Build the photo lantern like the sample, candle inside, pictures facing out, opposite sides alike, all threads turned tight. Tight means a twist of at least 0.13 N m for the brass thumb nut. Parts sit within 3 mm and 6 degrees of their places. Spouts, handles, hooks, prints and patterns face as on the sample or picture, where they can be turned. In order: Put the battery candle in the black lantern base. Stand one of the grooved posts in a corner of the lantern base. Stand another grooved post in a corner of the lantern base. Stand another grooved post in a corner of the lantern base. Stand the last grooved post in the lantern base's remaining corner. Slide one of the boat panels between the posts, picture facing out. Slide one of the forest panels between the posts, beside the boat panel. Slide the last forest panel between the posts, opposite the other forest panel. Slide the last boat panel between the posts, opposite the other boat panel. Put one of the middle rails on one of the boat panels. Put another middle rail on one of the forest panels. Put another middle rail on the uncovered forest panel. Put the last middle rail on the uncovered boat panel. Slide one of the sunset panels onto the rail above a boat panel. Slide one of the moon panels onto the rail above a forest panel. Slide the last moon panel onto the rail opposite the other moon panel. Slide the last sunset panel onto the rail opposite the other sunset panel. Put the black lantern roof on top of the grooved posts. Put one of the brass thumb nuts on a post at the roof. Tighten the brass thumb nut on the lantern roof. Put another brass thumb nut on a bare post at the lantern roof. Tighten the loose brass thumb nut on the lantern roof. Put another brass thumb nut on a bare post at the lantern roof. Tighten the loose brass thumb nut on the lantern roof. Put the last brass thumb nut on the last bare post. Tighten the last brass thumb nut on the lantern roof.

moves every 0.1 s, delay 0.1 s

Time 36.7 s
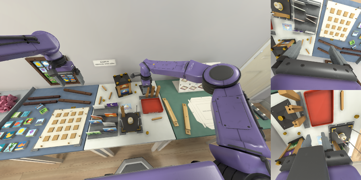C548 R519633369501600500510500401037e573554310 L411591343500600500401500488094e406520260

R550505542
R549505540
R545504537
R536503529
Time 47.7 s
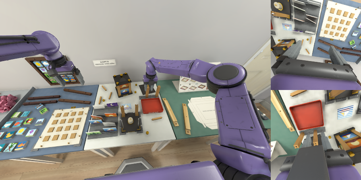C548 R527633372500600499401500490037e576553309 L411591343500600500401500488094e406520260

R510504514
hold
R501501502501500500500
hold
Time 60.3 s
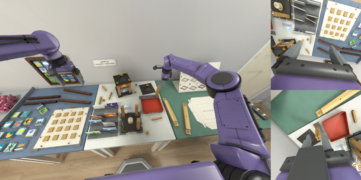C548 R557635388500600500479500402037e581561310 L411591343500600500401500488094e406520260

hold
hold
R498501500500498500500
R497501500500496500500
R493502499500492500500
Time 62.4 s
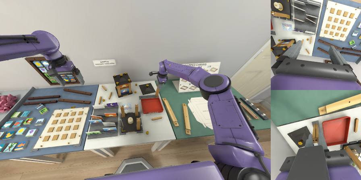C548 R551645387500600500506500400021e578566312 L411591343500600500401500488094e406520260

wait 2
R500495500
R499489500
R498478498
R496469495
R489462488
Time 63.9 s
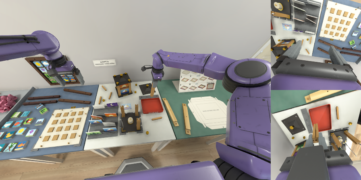C548 R532619367500600500507500400021e584545303 L411591343500600500401500488094e406520260

R459471454500499500500
R458471454
R458471454
R458474454499499500500
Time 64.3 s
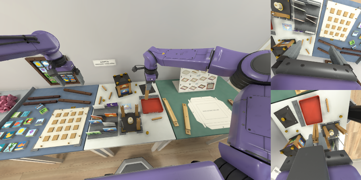C548 R519609351501600501508501400021e582537299 L411591343500600500401500488094e406520260

R458477453
R457483452
R456487451500499501500
R455491450
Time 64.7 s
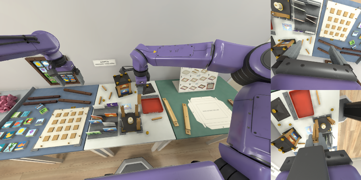C548 R504600335501600500509500400021e577532297 L411591343500600500401500488094e406520260

R455494451
R456496452499499500500
R460498456e469492497
R467501464
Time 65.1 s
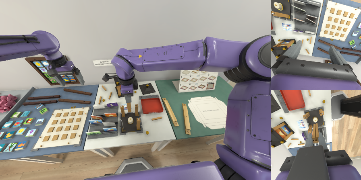C548 R489598319501600501509501400021e568528296 L411591343500600500401500488094e406520260

R476504473
R486506484
R494506492
R498504498
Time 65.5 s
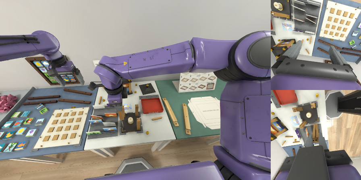C548 R480599308501600500510500400021e561527296 L411591343500600500401500488094e406520261

hold
hold
hold
hold
hold
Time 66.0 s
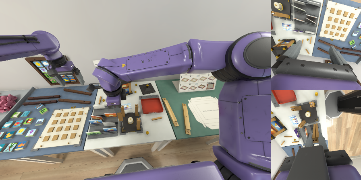C548 R479600307501600500510500400021e560527296 L411591343500600500401500488094e406520260

hold
R501501500500499500500
R501503500500498501500
R502505500
R502507500500498501500
R501507500
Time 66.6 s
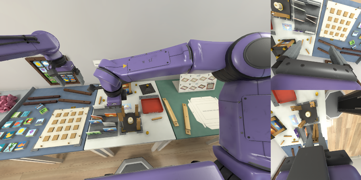C548 R479601307500600500512500401021e561528296 L411591343500600500401500488094e406520260

R500507499
R500507499
R500507499
R500507500
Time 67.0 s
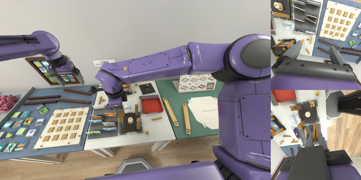C548 R479603307500600500513500401021e561529297 L411591343500600500401500488094e406520260

R500507500
R500507500
hold
hold
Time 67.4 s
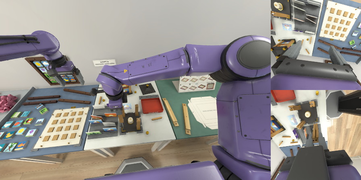C548 R479606307499600500513500401021e560530298 L411591343500600500401500488094e406520260

hold
R501500500
hold
R501501500
R500505500
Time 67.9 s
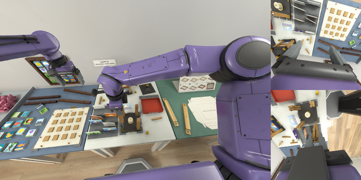C548 R479606307499600500513500401021e560530298 L411591343500600500401500488094e406520260

R500512500
R499524500501500499500
R500534500
R500543500
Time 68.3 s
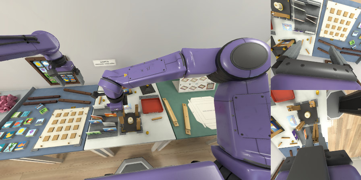C548 R479611307500600500513500401021e560531299 L411591343500600500401500488094e406520260

R500546500
R500548500
R500546500500500499500e486517509
R500542500
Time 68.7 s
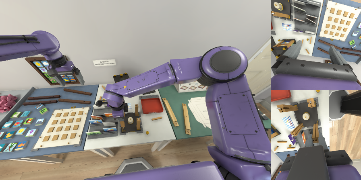C548 R479627307501600501513500401021e556537303 L411591343500600500401500488094e406520260

R500535500
R500526500501500499500
R500518500
R500512500
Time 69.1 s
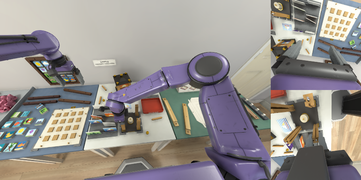C548 R479639307502600501513501401021e552542306 L411591343500600500401500488094e406520260

R500507500500500499500
R500504500
hold
hold
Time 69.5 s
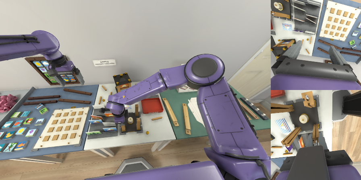C548 R479641307502600501513501401021e551544306 L411591343500600500401500488094e406520260

R500501500500500500513 L503504497500503500500
R500500500 L508510494500507500460
R500496500 L516520487500515500460
R501489500 L524529480500523500460
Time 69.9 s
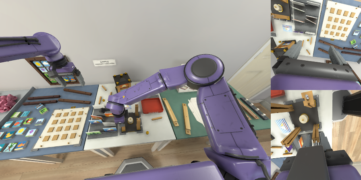C548 R479641307502600501513500401034e551544306 L413593341500600500400500493076e405520260

R506480500 L532538473500531500460
R512473501 L538544468500535500463
R525468503 L541548466500538500500e486508499
R539468505 L542549465500539500500e486511503
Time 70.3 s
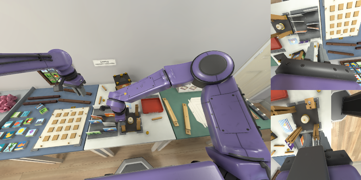C548 R482635308502600501513501401034e554541305 L423606333500600500404500528017e403520258

R554470506 L542549465500539499500
R564474507 L541550465500539499500
R570476507 L541549466500538500500
R572477508500500500500e571491469 L541549466500538500500
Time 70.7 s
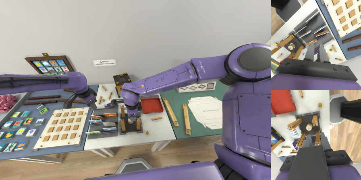C548 R499625310502600501513501401034e571535301 L437623321500600500427500568017e399524260

R572477508e570495463 L542549466500539500500
R572476508499500500500e567501458 L541549465499538499500
R571476507 L538545468500536499500
R571476507499500500500 L533540472500531499500e518517530
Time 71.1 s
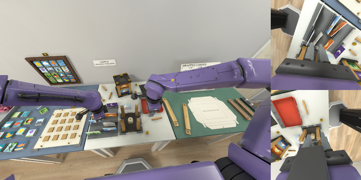C548 R523617313501600501513501401034e595533289 L451641309500600500465500594017e402528269

R571477508 L525529479500523499500e516514523
R571477507e553535455 L517520485500516500500e511510516
R566479507e547547463 L508510492e506505508
R558482506499500499500e538552472 Le502502503
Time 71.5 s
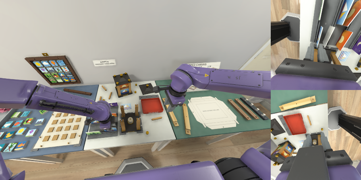C548 R547608316499600501513501401034e616540273 L460650302500600500491500600017e408533278

R544487505e525543482
R529491503e514530490
R516495502e506514495
Re502506499
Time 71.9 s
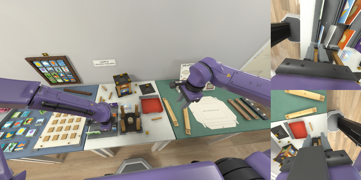C548 R561604317499600500513500401034e626556265 L460651302500600500492500600017e408534279

hold
hold
hold
L498502502
L494505504
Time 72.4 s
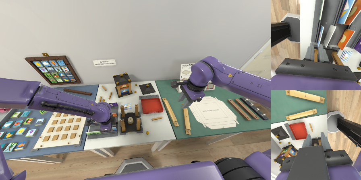C548 R563604317500600500513500401034e627558264 L460651302500600500492500600017e408534279

L488511506
L484516508
L485519508
L487520507
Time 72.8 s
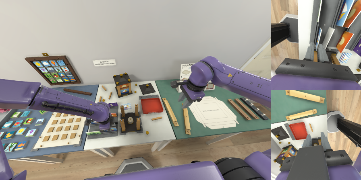C548 R563604317500600500513500401034e627558264 L457654303500600500492500600017e407536279

L493518504
L496516502
L499512500
L500508500
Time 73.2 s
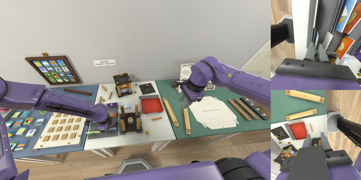C548 R563604317500600500513500401034e627558264 L454660305500600500492500600017e407540282

hold
hold
hold
L500500500500500500483
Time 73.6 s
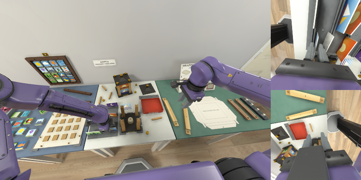C548 R563604317500600500513500401034e627558264 L454663305500600500492500600017e408541283

hold
hold
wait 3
L500495500
L500488500
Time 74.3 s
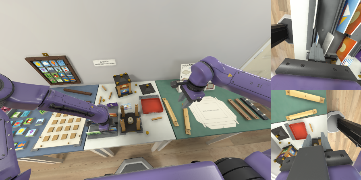C548 R563604317500600500513500401034e627558264 L454663305500600500492500600002e408541283

L502475500e490488486
L504463500
L508450500
L510441500
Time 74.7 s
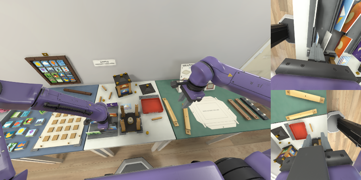C548 R563604317500600500513500401034e627558264 L454656305500600500492500600002e406537279

L514435501e491474470
L517433501e493477471
L520435502
L525441503
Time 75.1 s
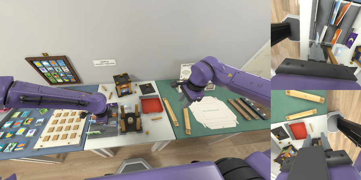C548 R563604317500600500513500401034e627558265 L458635306500600501492499600002e403528269

L535453504499499500500
L546466504
L556481505499498500500
L560492506e546496521
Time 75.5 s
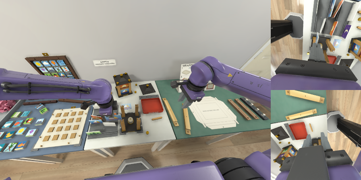C548 R563604317500600500513500401034e627558265 L469617307499600500491500600002e409522266

R500500500 L554503505e542501522
L543510504501499499500e534505520
L526515502e524506515
L513517501
